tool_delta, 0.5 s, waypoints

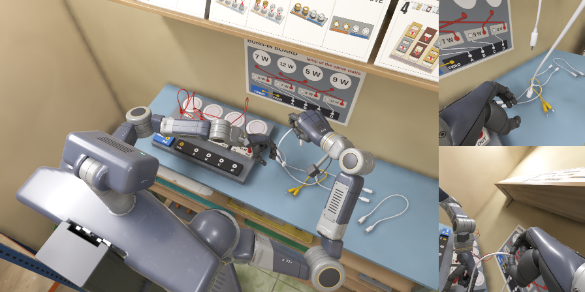R 143 845 608, -34 76 55, -40 -64 65, 0, tips 17 39 107, 19 52 108, 7 45 62, -10 43 56, -22 42 51. L 76 1092 646, 32 87 -38, -77 0 -64, 24, tips 15 -27 124, 24 -66 125, 6 -66 125, -9 -41 66, -22 -39 59. Base. Camera 1202, -8 83 55, 100 9 0

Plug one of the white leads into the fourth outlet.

R500500500t501508495i501492495m500499501r500500500l501499501 Lt500500500i501499500r500500500l500500500 B500500500
